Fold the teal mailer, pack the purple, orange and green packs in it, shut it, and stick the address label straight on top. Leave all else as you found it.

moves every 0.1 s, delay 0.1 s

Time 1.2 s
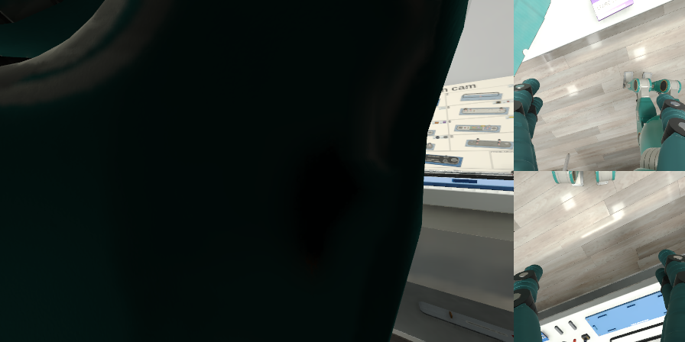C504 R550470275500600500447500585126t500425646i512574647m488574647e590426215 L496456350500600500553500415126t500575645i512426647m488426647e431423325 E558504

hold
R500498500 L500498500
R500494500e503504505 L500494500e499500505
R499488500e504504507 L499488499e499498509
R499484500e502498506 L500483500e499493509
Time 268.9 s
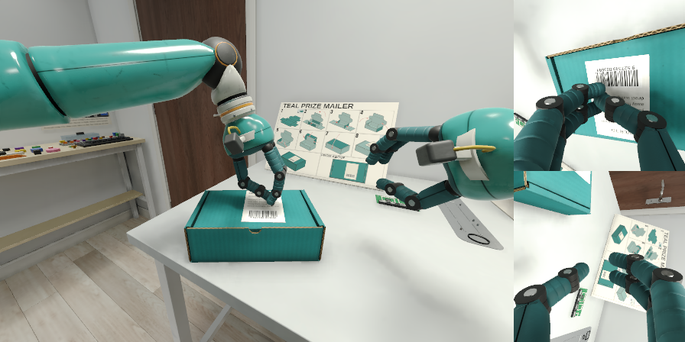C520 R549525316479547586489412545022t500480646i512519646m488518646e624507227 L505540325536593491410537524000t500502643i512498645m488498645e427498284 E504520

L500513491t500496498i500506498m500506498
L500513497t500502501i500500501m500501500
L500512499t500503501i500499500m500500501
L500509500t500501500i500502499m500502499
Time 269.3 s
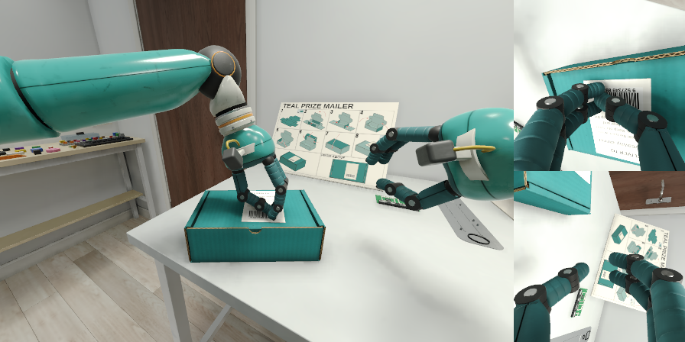C520 R549525316479547586489412545022t500480646i512519646m488518646e624507227 L505544321537593491410538524000t500503643i512497646m488497646e424501283 E504520

Lt500495497i500507496m500507497
Lt500490495i500511495m500511495
hold
L499506500m500510496
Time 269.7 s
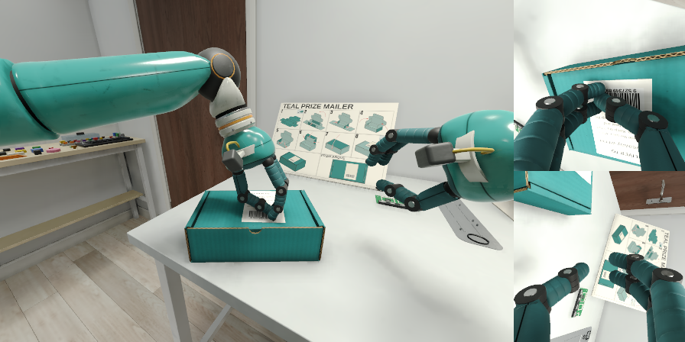C520 R549526316479547586489412546022t500480646i512519646m488518646e624507227 L505544321537592491411538524000t500502642i512498645m488498645e424501283 E504520

L499499500t500500499i500500499m500500499
L498490500t500518503i500482502m500483502
L494475500t500527503i500475501m500476501
L486466499t500526503i500475501m500474501
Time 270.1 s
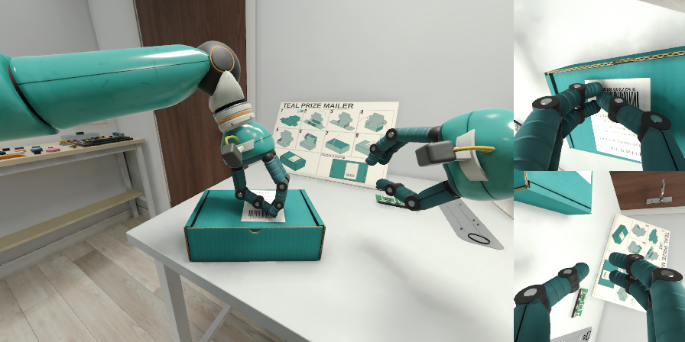C520 R549525316479547586489412546022t500480646i512519646m488518646e624507227 L504541321536593491410538524003t500511644i512491646m488491646e423500283 E504520

L470472497t500518501i500481500m500481501
L456481496t500509500m500489500
L448485496
L446486496
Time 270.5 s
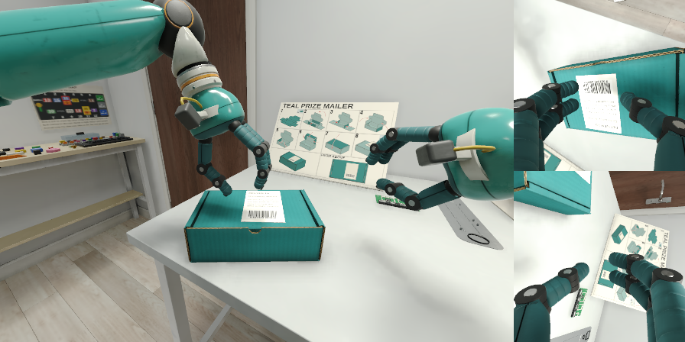C520 R549525316479547586489412545022t500480646i512519646m488518646e624507227 L490530320536593491410537524048t500533646i512468647m488468647e413496282 E504520

L447485495
L448486495
L449486495
L451487496
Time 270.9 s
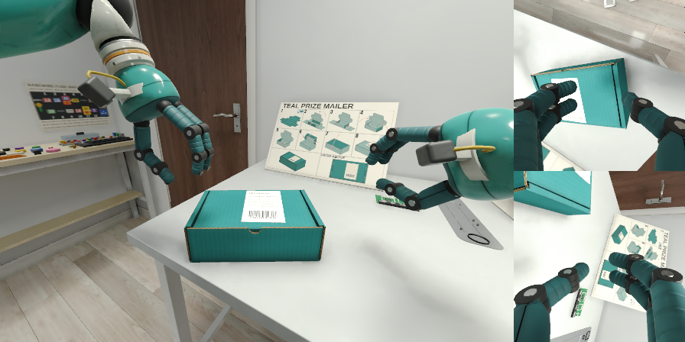C520 R549525316479547586489412545022t500480646i512519646m488518646e624507227 L467523318537593491410538524050t500534646i512467647m488467646e396493275 E504520

L463490497
L476494498e486491490
L489498499
hold
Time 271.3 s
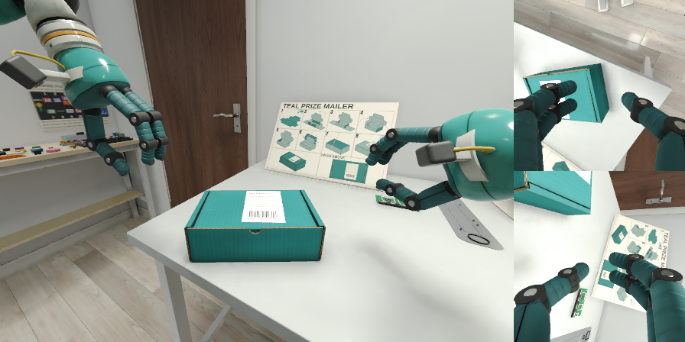C520 R549525316479547586489412545022t500480646i512519646m488518646e624507227 L452519316536593491410537524050t500534646i512467647m488467646e385489268 E504520

hold
hold
hold
hold
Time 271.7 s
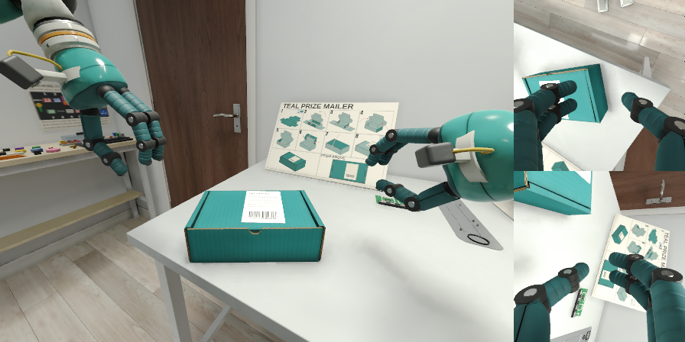C520 R549526316479547586489412546022t500480646i512519646m488518646e624507227 L452519316536593491410537524050t500534646i512467647m488467646e385489267 E504520

L500500500
hold
hold
hold
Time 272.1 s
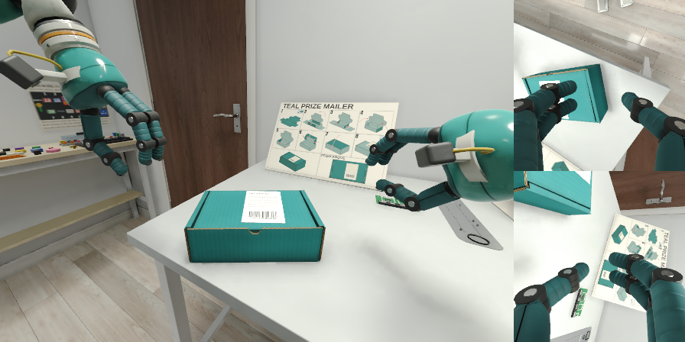C520 R549526316479547586489412546022t500480646i512519646m488518646e624507227 L452519316536593491410537524050t500534646i512467647m488467646e385489267 E504520

hold
hold
hold
hold
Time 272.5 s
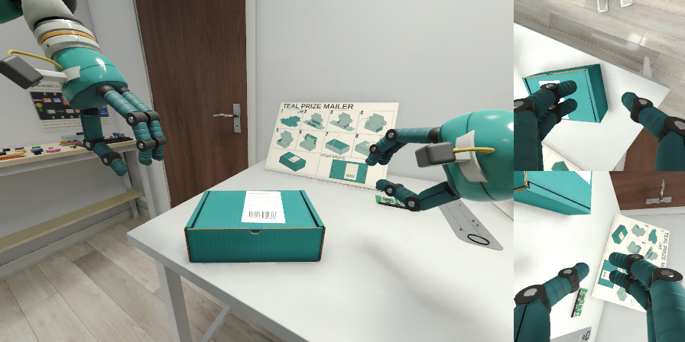C520 R549526316479547586489412546022t500480646i512519646m488518646e624507227 L452519316536593491410537524050t500534646i512467647m488467646e385489267 E504520

done
